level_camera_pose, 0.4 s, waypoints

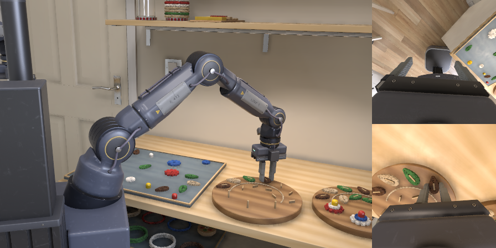R 293 542 1194, 0 100 0, 96 0 26, 26. L -592 291 1271, 0 100 0, 97 0 23, 110. Base. Camera 582, 0 28 96, 100 -2 0
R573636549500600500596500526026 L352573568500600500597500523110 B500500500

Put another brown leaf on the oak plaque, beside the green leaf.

R573637549500600500596500526036
